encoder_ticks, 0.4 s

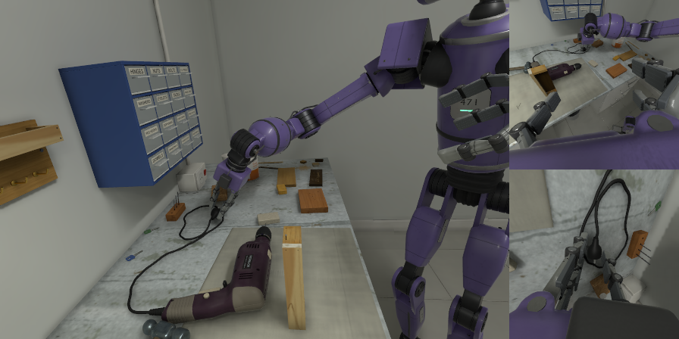R joints 45 53 -20 80 -151 87 165, 640 -477 919, 26 -42 -87, 46 -74 49, 33. L joints 41 47 4 120 -78 83 -10, 473 87 1197, 11 -87 -48, -91 -28 30, 128. Torso joints 512. Camera 986 257 1331, -53 -77 -35, -80 60 -10
2565,2651,1816,2959,327,3040,3922,33,2516,2588,2098,3408,1164,2989,1930,128,512

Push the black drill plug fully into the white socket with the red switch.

2560,2640,1809,2931,317,3008,3920,33,2517,2588,2097,3407,1163,2989,1929,128,512
